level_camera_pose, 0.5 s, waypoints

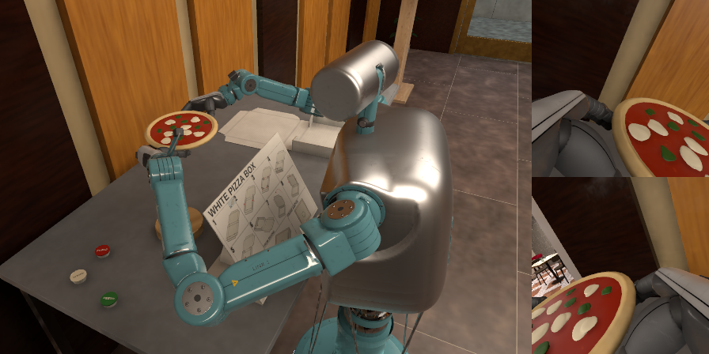R -225 567 1030, -27 44 -86, -95 4 32, 96, tips 17 -8 122, 21 106 124, 4 106 126. L -268 567 895, 27 43 86, 96 -4 -28, 92, tips 18 7 123, 21 -94 126, 4 -106 125. Base. Camera 885, -1 59 81, 100 2 0
R444642508473544414405504532096t500500500i500500500m500500500 L433642474527543586596496472092t500500500i500500500m500500500 B500500500

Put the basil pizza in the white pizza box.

R444642507473545415405504532096 L433642474527545585596496472092i500501501 B488489498
